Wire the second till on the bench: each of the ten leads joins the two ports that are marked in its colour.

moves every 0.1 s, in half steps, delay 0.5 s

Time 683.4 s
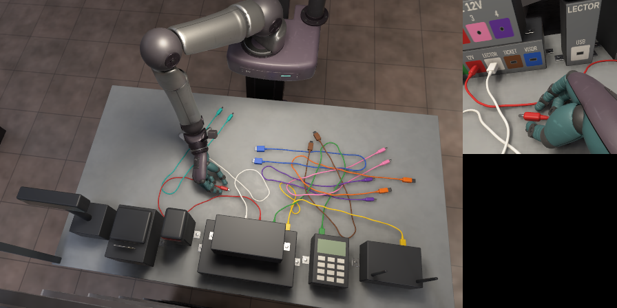C566 R475784345562570464454495411008t517530624i516563625m506543574r490540566l479539560e450664392

Rt498509497i501493497m500500499r500500499l500500499
Rt499517493i503485493m501500497r500500497l500500497
Rt500523490i504478489
R500492502i504479491m500500497r500500497l501500497
R500480502t499515495i502485495m500500497r500500497l501500498
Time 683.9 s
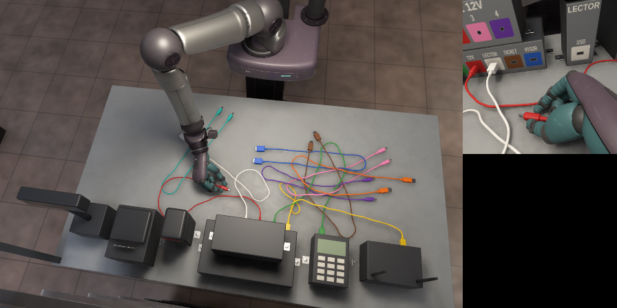C566 R475784345562570464454495411001t518534625i516558626m506543574r490540566l479539560e450664392

R500464502t499509497i500491497m500500497l501500498
R500450502m500500497r500500497l500500498
R502444502i501490496m500500497l500500498
R502448502t500509497m500500497r500500497l500500498
R502462502
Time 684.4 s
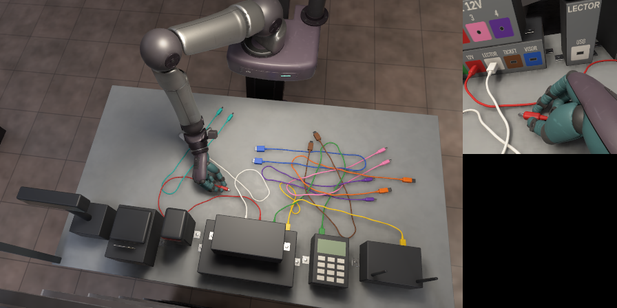C566 R475783345562570464454495411000t517536624i517557625m506543571r490540563l479540556e450663393

Rm500500497r499501498l500501498
hold
hold
R500498502t501510497m500501499r500501499l500501499
hold
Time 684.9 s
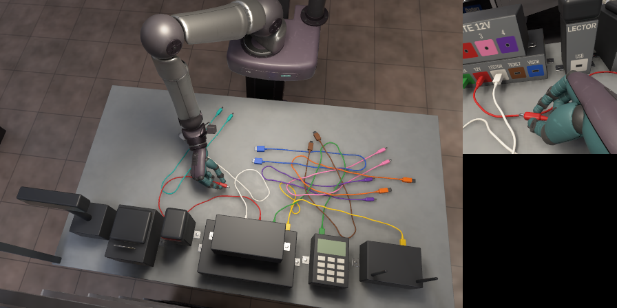C566 R475774345562570464454495411000t517535624i516557625m507543566r491540559l479540553e453653396

hold
Ri501491497r500502499
hold
R498500502
hold
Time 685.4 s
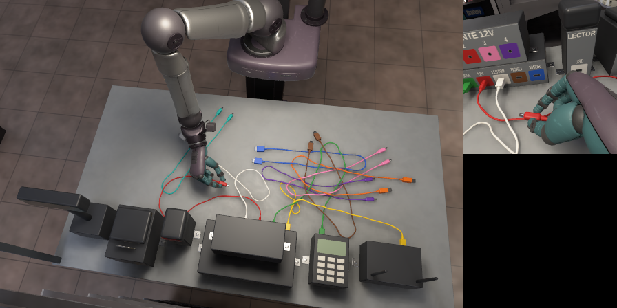C566 R475772345562570464454495411001t517535624i516557625m507544563r490541557l478541551e454653396

hold
hold
R510494498500510502500t501512496i502489496
R521488493500520502500t502515495i503486495
R534482488500532502500m500501500
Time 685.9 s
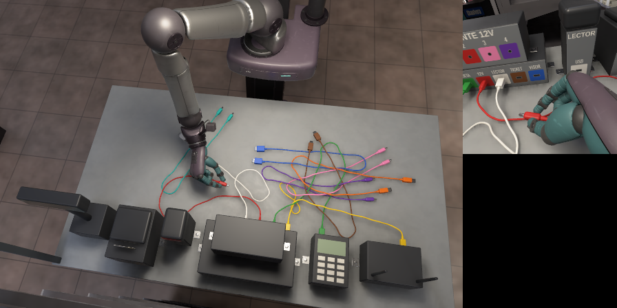C566 R474772345562570464454495411001t517535624i516557625m507544563r490543556l478542551e453653396

R542478487500542500500i502485494
R548474484500550500500t501515495
R553470482500556500500
R557470481500560502500
R559470481502562502500t501518493i503482493
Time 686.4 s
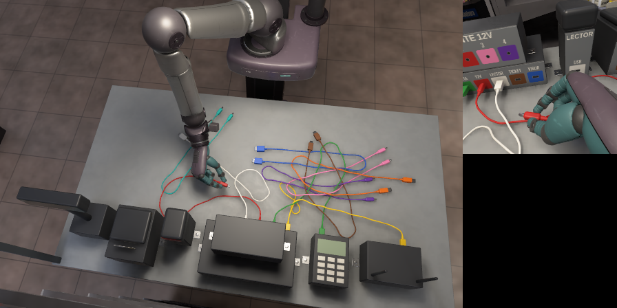C566 R477771343557570458446494416000t518536624i517557625m507545563r490543556l478542551e455651395

R559470481502562502500t502522492i504479491
R559470479502562502500t502525490i505476489
R559470479500562502500t503528487i506473486
R558470477500562502500t503530485i506470484
R560468477502562500500t503532484i507468482
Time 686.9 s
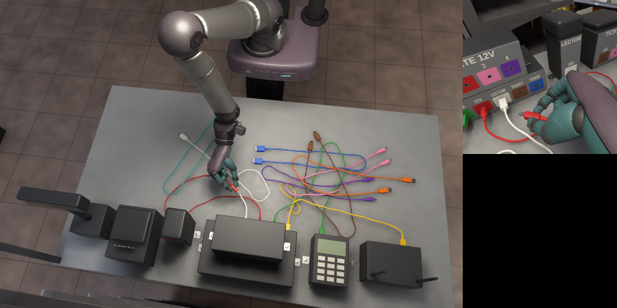C566 R487765338537570439417495444000t518536624i516557625m507545563r490543556l478542551e468648386

R560470475502562500500
R558476467502560500500t502531485
R551484460502556500500
R535500452502542500500t501528487i506471485
R517514445500528500500t500520492i504478490m500500499l500501499
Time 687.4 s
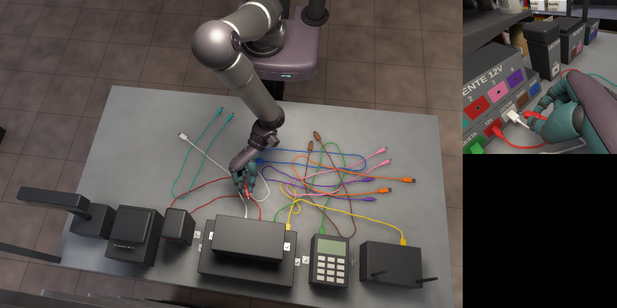C566 R499758333506571430401494486000t519537624i516557625m507545563r490543556l478542551e488645377

R504518450500514500500t499513495i502485494r499501499
R495516460i502485494
R495508477
Rl500499501
hold
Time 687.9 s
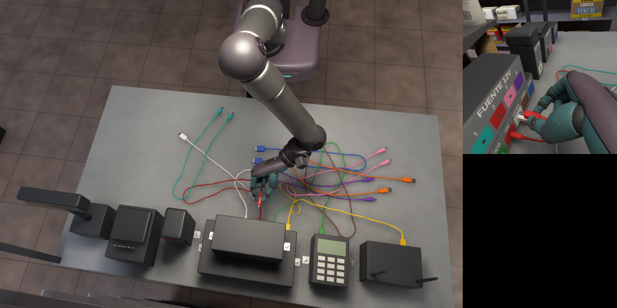C566 R508756324481572433403494521000t519537624i516557625m507545563r490543556l478542551e499650371

hold
hold
hold
hold
R497498503
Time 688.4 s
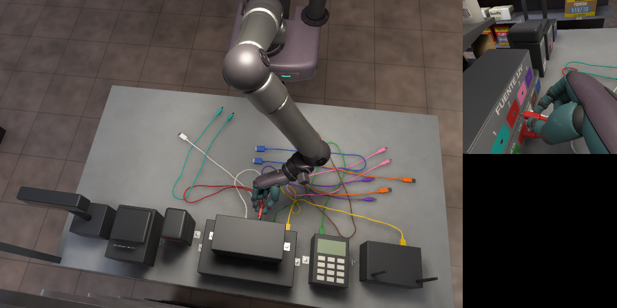C566 R507758318479572434403494524000t518536624i516557625m507545562r489544555l477542551e500654369

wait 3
R498500498502498498500
R497498497503494497500
R495498495503492497500
R497498495504492499500
R497498495502494500500
R496498493
R496498493
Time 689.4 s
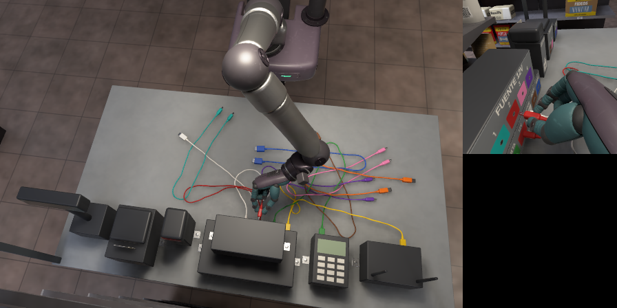C566 R507758318480573434403494523000t518536624i516557625m507545562r489544555l477542551e499653369

R496498493
R499498494
R498498492
R498500490t500516495i503483493m500500501r500499501
R499500488t501519493i504479491
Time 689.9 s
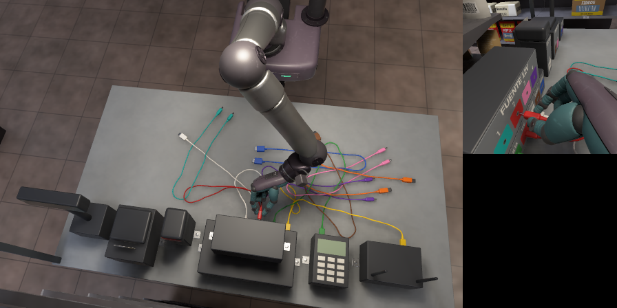C566 R507758316483574435402494519000t518536624i516557625m507545562r489544555l477542551e498652370

R499500488t502523491i505476489
R499498488t503526489i505473487
R499500486t504529487i506471485
R501500484t505531485i507468482
R500500482
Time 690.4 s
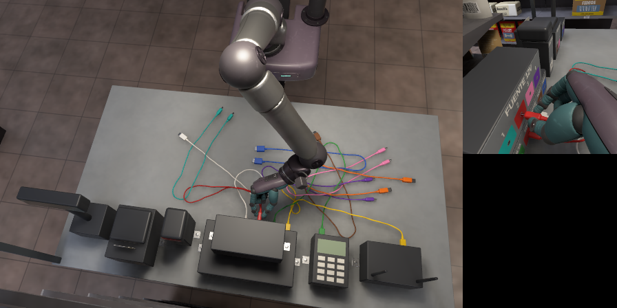C566 R506758315483574435402494519000t517536624i516557625m507545563r490543556l477542551e498653369

R500500482
hold
Rt504531484
hold
hold
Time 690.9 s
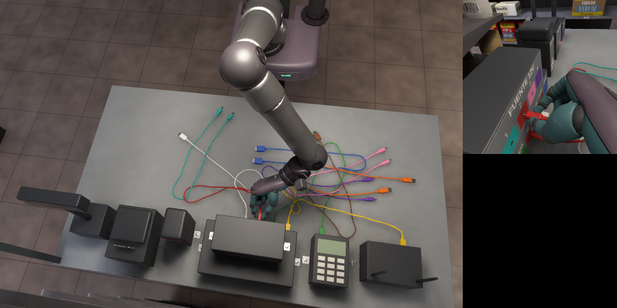C566 R506758314483574435402494519000t516537624i516557625m507545563r490543556l478542551e498653369

hold
hold
R501502485
R503502485
R505502485t507528486
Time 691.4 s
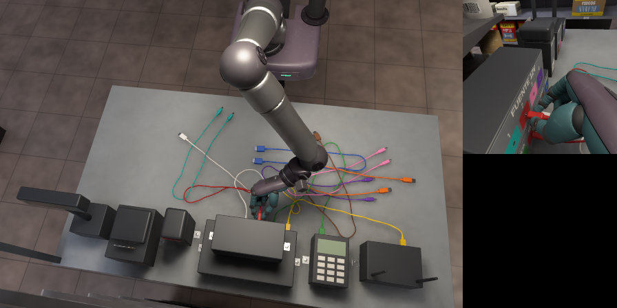C566 R506758313483574435402494519000t514539623i516559625m507545563r490543556l478542551e498653369

hold
hold
R505502485
R506502482
hold
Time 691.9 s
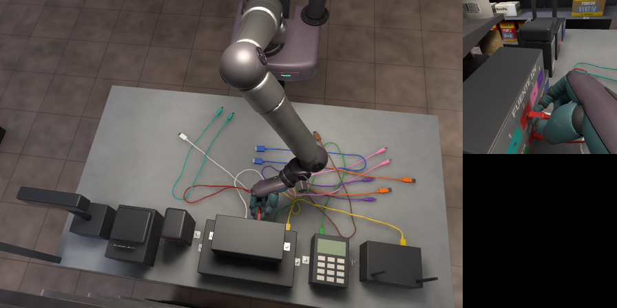C566 R506758313483574435402494519000t512540622i516560625m507545563r490543556l478542551e498653369

hold
hold
R506500489t507529486
hold
hold
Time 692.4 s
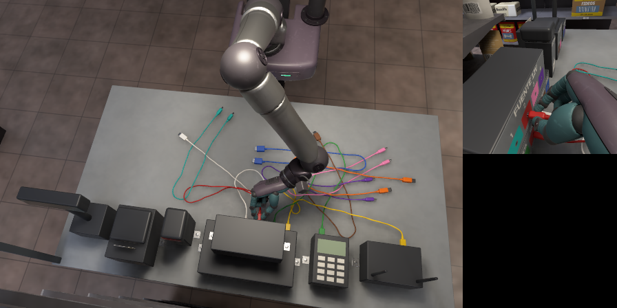C566 R507758312482574435402494520000t512540622i516560625m507545563r490543556l478542551e499654369

R505500493
R502500498
R498500502
R497500505
R499500504
hold
R501498504
hold
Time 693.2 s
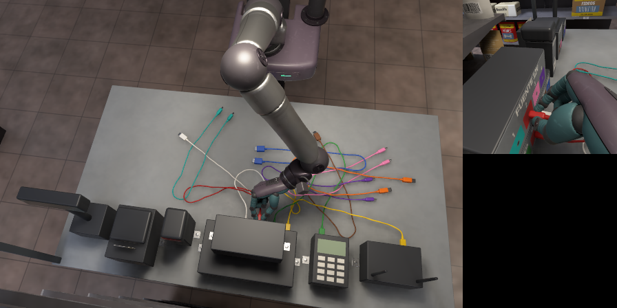C566 R507758312483574435402494519000t512540623i516560625m507545563r490543556l478542551e498654369

Rt505527487i506469485
Rt504519492i505476490m500500499r500501499l501501499
Rt502510497i502488496r500500499
Rt500501500i500499500m500500501r500499500l500499500
Rt500498500i500502500m500500501r500499501l500499501
Rt500497500i500504500
Rt501491500i500506499m500500502r500499502l500500501
Rt502491500i500506499m500497504r500499504l501499504
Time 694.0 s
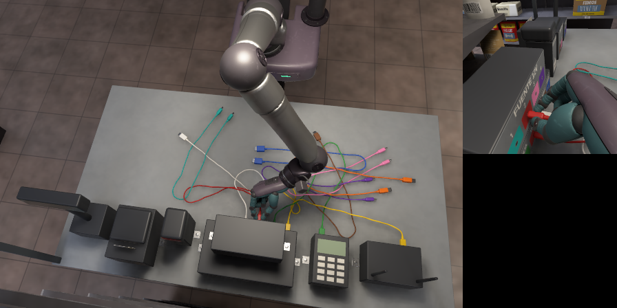C566 R507758312483574435402494519000t513539623i515560626m507545563r490543556l478542551e498653369

Rt502493501i500503500m500499504l501499503
Rm500497505r500499507l501499505
R498488511i500499500m499500506
R502470526m499500503r500499505l500500503e489478517
R501458551500492500500m500500502r500500502
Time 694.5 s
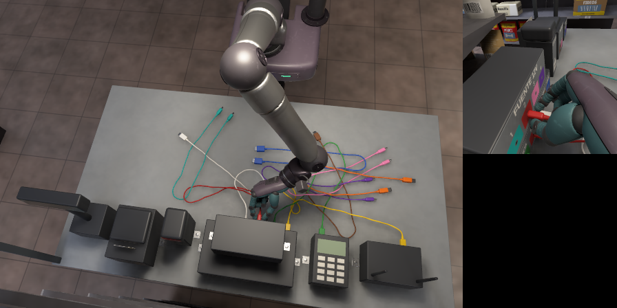C566 R507758312483574435402494518008t513532623i516565625m507545564r490542557l477541552e498653369

R494454577500478500500m500500502l500500501
R483468590498460500500l501500501
R471490592498446500500
R463508586498438498500m500501501
R462518582500434498500m500501501l500499501
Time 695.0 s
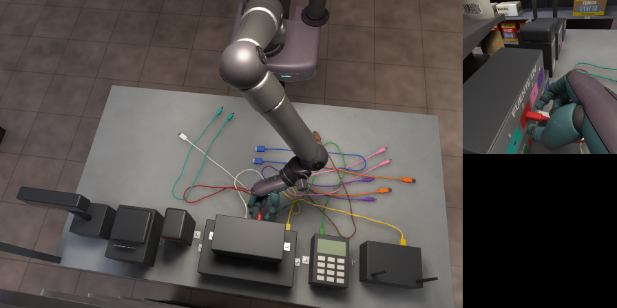C566 R507755315484574435402494518012t515527624i516567625m506543571r490540565l478540558e497650372

R464522579500434498500e425492539
R466522579500432498500e413502541
R468520579500432498500e404508549
R468520579500432498500
R468520577498432498500
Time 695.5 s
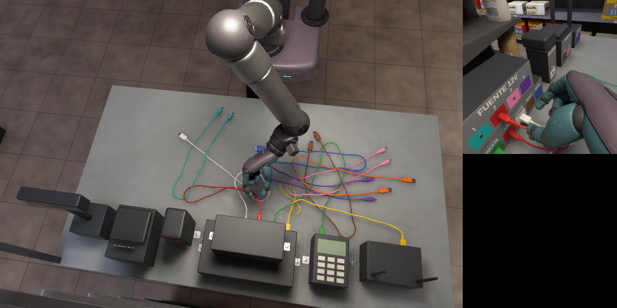C566 R503752332506573432401494485012t515527624i516567625m506543573r490540566l479540559e488639382

R469520576498432498500
R469520574498432498500
R467520575500432498500
R467522575500430498500
R465522575500430500500
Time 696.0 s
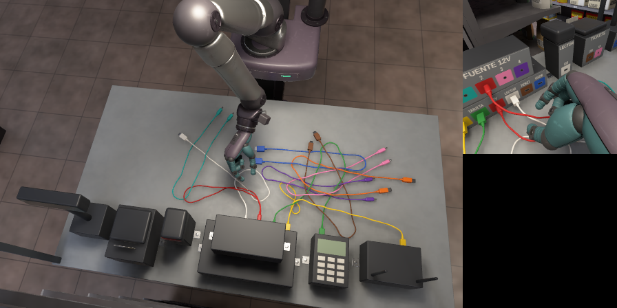C566 R496757348538573443420495440012t515527624i516567625m506543574r490540566l478539560e468640393

R465522575498430500500
R467522573500432500500
R469522572500432498500
R471522572500432498500
R473522571502430498500
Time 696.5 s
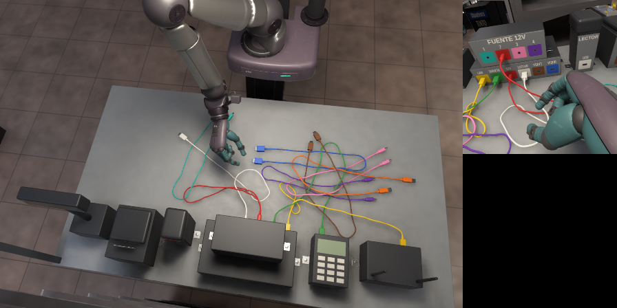C566 R490761364562571467458495409012t515527624i516567625m506543574r490540566l478539560e454642407

R473522571502430500500
R473522571502430500500
R473522573502432500500
R476522569502434498500
R479522564502438498500
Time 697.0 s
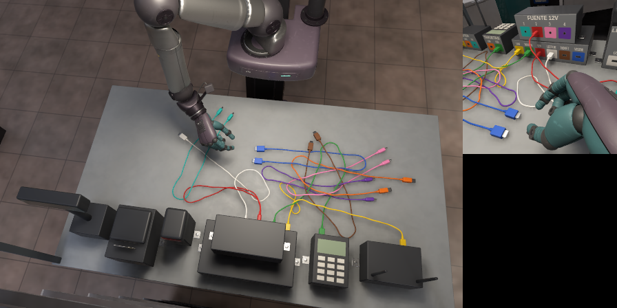C566 R483766381570571500506494400012t515527624i516567625m506543574r490540566l478539560e450647407

R483518555500448498500
R487514544500458500500
R490510531500472500500
R496504517500484500500
hold
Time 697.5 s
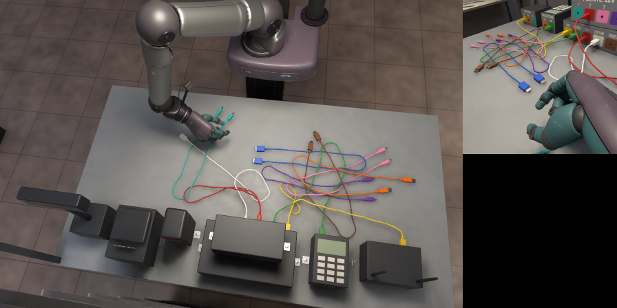C566 R477771397562570535553495416012t515527624i516567625m506543574r490540566l478539560e450655399

hold
hold
hold
hold
R504500501
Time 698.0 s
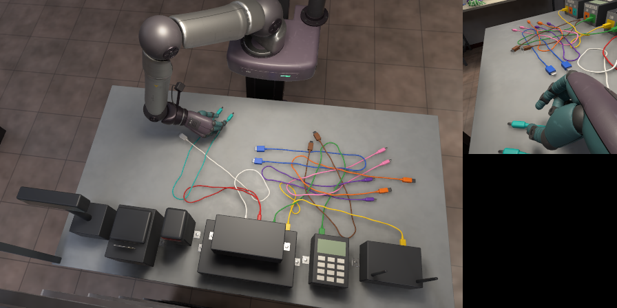C566 R474773405552570549572494431012t515527624i516567625m506543574r490540566l478539560e451658395

hold
R504500499
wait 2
R502500502
hold
R505502505
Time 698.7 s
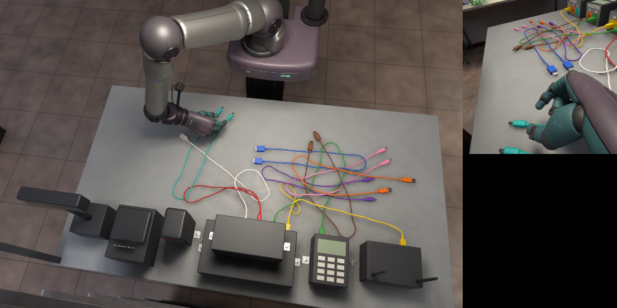C566 R474773405552570549573494431012t515527624i516567625m506543574r490540566l478539560e451658395

R516510515e493504506
R526522527e487514507
R534536534
R534544534
R524544524500500502500
R516538515
R508524507
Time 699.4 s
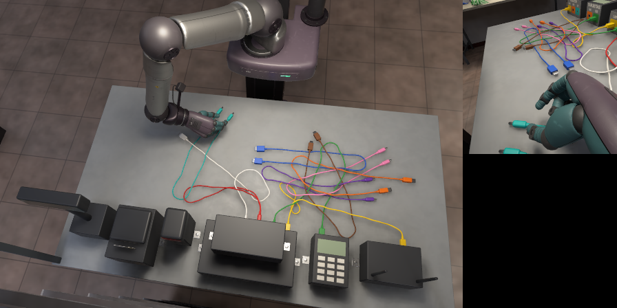C566 R475774406552570549573494431012t515527624i516567625m506543574r490540566l478539560e450659395

R503512503
hold
hold
Rt497499500
hold
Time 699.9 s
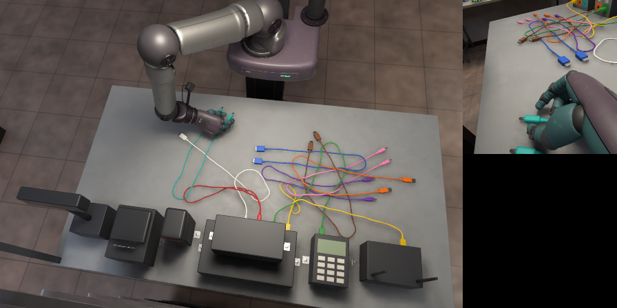C566 R481783411552570549573495431012t515527624i516567625m506543574r490540566l478539560e447666395

Rt497504500i499496500
Rt498504500i500496500
Ri500496500
Rt497504500i500495500
Rt497504500i500496500
Rt497504500i500495500
Rt497505500i500495500
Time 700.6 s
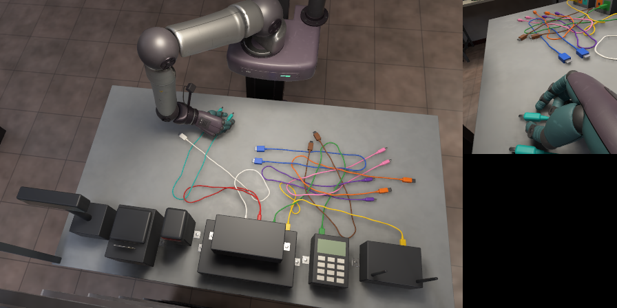C566 R480784411551570550573495431009t518530625i515564625m506543574r490540566l478539560e447666395

Rt497506499i501495500
Ri501495498
Rt498514495i502487495m500500498r500500498l501501498
Rt500522491i504479491m500500497r500500497
Rt500524490i504478490m500500497l501501497
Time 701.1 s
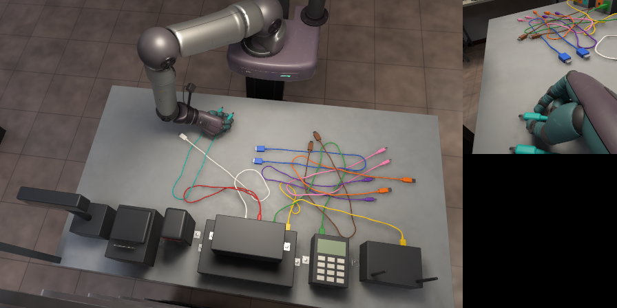C566 R481784411551570550573495431002t518533625i516559626m506544574r490540566l478539560e447666395

R502492502m500500497r500500497
R500480502t499516494i502484494m500500497r500500497l500500498
R500464502t498510497i500490497m500500497l500500498
R500450502m500500497r500500497l500500498e515454511
R502446502m500500497l500501498
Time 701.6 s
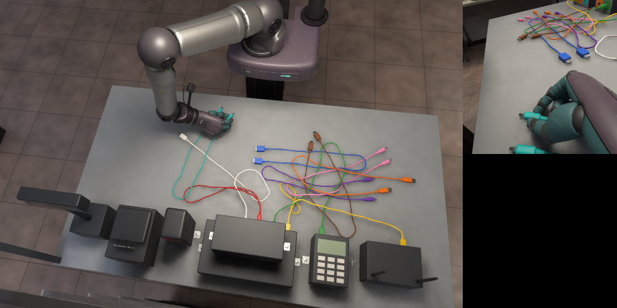C566 R481784411551570549573495431000t518536624i517557625m506544571r490540563l479540557e447666395

R502450502i502489496m500500497r500501497l500501498
R502462502
Rm500500497r500501498l500501498
hold
hold
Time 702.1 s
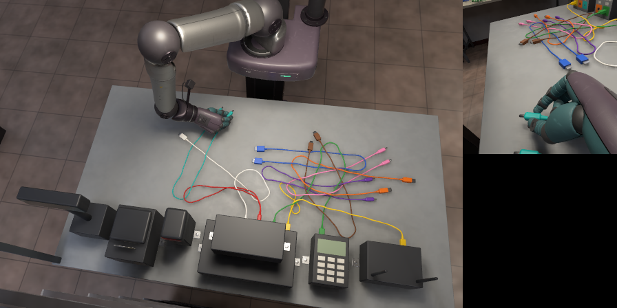C566 R481777411551570549572495431000t516536625i516558626m506544567r490540559l478540554e450659396

Rm500501499r500501499
hold
B500501500
B497509500
B493522500
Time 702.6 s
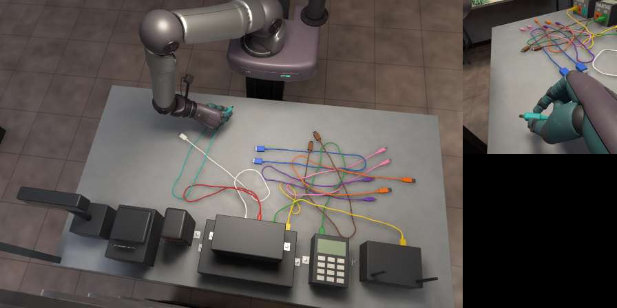C566 R481772411552570549572495431001t516535625i516558626m507545563r490542556l478542551e452655397

B488537500
B485547500
R504498501 B483551500
B484550500
B486543500
B490531500
B495515500
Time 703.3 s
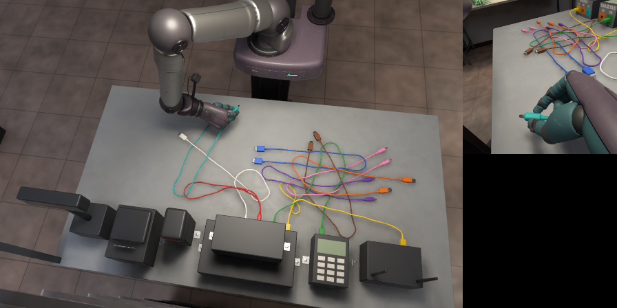C566 R492772413552570549572495431001t516535625i516558626m507545563r490542556l478542551e466655399

hold
hold
hold
hold
hold
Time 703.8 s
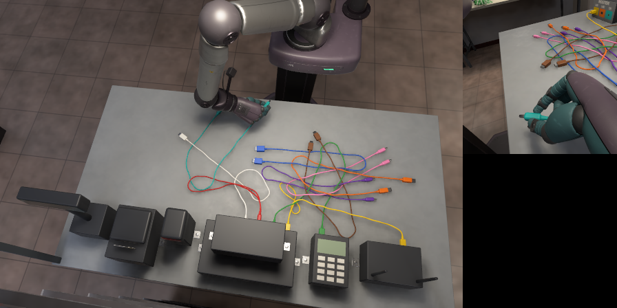C566 R517772416551570549573495431001t516535625i516558626m507545563r490542556l478542551e487655402

hold
hold
R500498500500502500500
R500496490500510500500t501516494i502486494r499501500
R501494477500522500500t501517494i502485494
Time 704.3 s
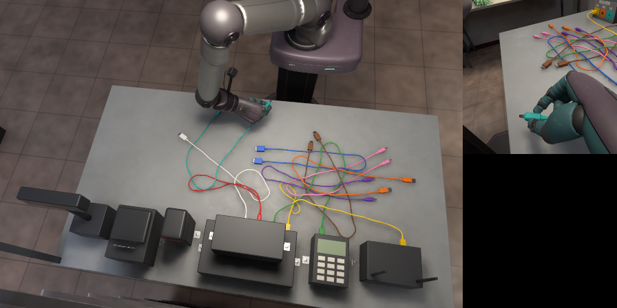C566 R516772416552570549572495431001t516535625i516558626m507545563r490542556l478542551e487655402

R500490463500536500500
R500488453500546500500i503484494
R500486445500556500500
R501484438500562500500e487478542
R500482434500566500500
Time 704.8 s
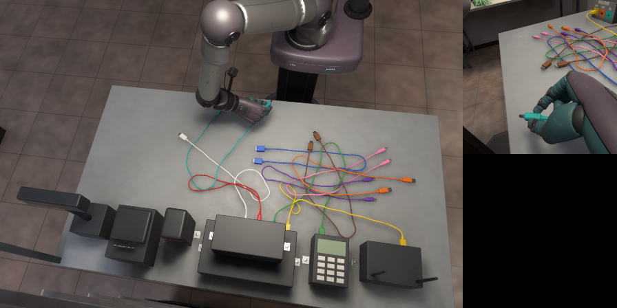C566 R516772415553570548570495429000t516536624i516557625m507545563r490542556l478542551e486654402

R502482432498568500500t501518493i502482493
R502482432498568500500t502522491i504479491
R503482430498568500500t502525489i504476489
R504482432500568500500t503528487i506473487
R504482432500568500500t503530486i506470485
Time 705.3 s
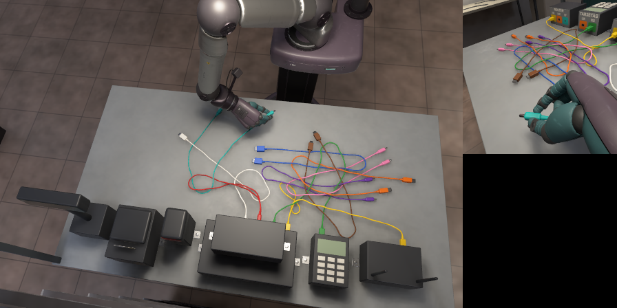C566 R517769402567570525540496408000t516536624i516558625m507545563r489543556l478542551e484650409

R504482432500568500500t503533484i506467482
R506482431500566500500t503533483
R506482431500566500500
R508482431500568500500
R508484431500568500500
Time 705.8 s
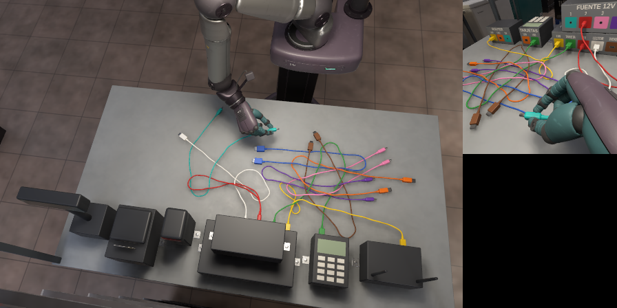C566 R517765386571570490491495401000t517537624i516558625m507545563r489543556l478542551e484646416

R508484431500568502500
R508484431500568502500
R508484431500568502500
R509484430500568500500
R509484428500568500500
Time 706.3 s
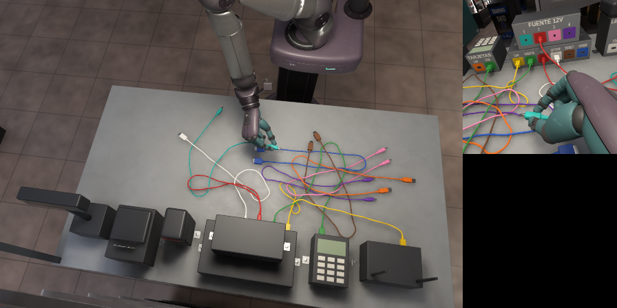C566 R518762369558569457444495417000t517537624i516558625m507545563r489543556l478542551e486644414

R511482426500568500500
R511482426500568502500
R512480424500570502500
R512482424500570500500
R511486420500566500500e550528446
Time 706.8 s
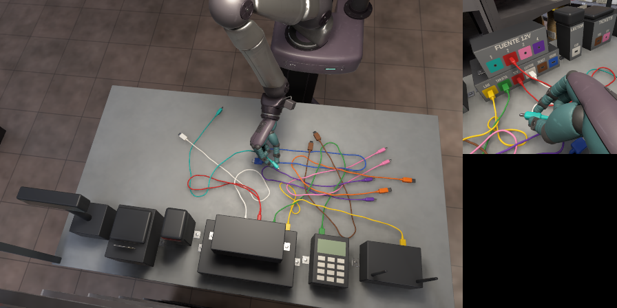C566 R519758353531570435412495453000t517537624i516558625m507545563r489543556l478542551e497644399

R508494416500562500500t503529486i506469484r500501499l500500499
R502508416500548500500t501522491i504477490m500500499
R497518421500532500500t501515495i503484494
R492522436500516500500i502483494
R492518453
